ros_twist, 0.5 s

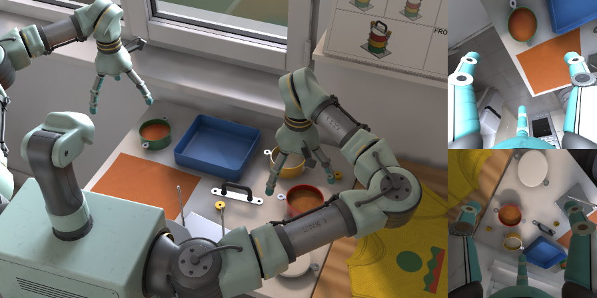R 437 -298 209, 0 0 -100, 0 100 0, 142, tips 0 -82 147, 71 41 147, -71 41 147. L 568 202 220, 0 0 -100, 0 -100 0, 142, tips 0 82 147, 71 -41 147, -71 -41 147. Base. Camera -486 -473 1205, 67 25 -70, 31 -95 -4

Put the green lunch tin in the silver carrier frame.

right_twist: {linear: {x: 0.001, y: 0.000, z: 0.000}, angular: {x: 0.00, y: 0.00, z: 0.00}}
right_gripper: {position: 0.142}
right_thumb: {thumb_x: 0.000, thumb_y: 0.000, thumb_z: 0.000}
right_index: {index_x: 0.000, index_y: 0.000, index_z: 0.000}
right_middle: {middle_x: 0.000, middle_y: 0.000, middle_z: 0.000}
left_twist: {linear: {x: 0.023, y: -0.013, z: -0.045}, angular: {x: 0.00, y: 0.00, z: -0.36}}
left_gripper: {position: 0.126}
left_thumb: {thumb_x: 0.000, thumb_y: -0.025, thumb_z: 0.000}
left_index: {index_x: -0.021, index_y: 0.013, index_z: 0.000}
left_middle: {middle_x: 0.021, middle_y: 0.012, middle_z: 0.000}
cmd_vel: {linear: {x: 0.000, y: 0.000}, angular: {z: 0.000}}
